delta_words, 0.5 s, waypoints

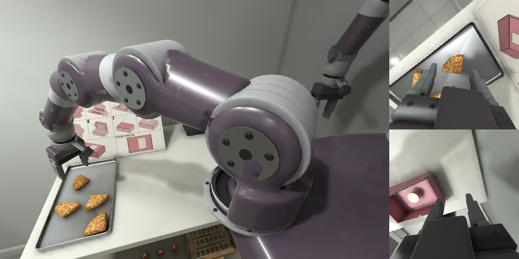R 478 350 664, 0 100 0, 100 0 7, 50. L -428 473 503, -18 98 12, 52 0 85, 72. Base. Camera 1418, 0 53 85, 100 1 0

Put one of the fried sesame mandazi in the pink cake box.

R left 1 L down 64 away 1 ccw 2 close 6 B500500500
